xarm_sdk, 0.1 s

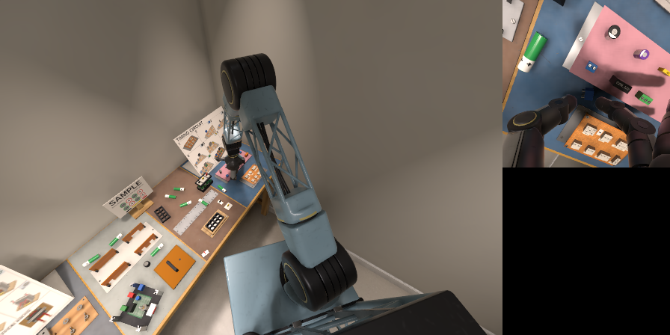R 695 106 47, 1 0 -100, 93 -36 1, 28, tips 0 -27 176, 30 125 157, 0 24 178, -30 124 157. Base. Camera 15 184 924, 62 -17 -77, -26 -97 0
arm.set_servo_cartesian([694.9, 105.8, 47.4, 179.2, -0.2, 69.1])
arm.set_gripper_position(154)
arm.move_thumb(0.0, -26.7, 176.0)
arm.move_index(30.3, 124.6, 157.1)
arm.move_middle(0.0, 24.1, 178.4)
arm.move_ring(-30.3, 124.5, 157.0)
base.move(0.0, 0.0, 0.0)

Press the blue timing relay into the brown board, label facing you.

arm.set_servo_cartesian([695.3, 106.1, 44.6, 179.2, 0.0, 69.2])
arm.move_thumb(0.0, -26.2, 176.0)
arm.move_index(30.3, 125.0, 156.9)
arm.move_middle(0.0, 23.6, 178.4)
arm.move_ring(-30.3, 124.7, 156.8)
base.move(-0.1, 0.0, 0.0)
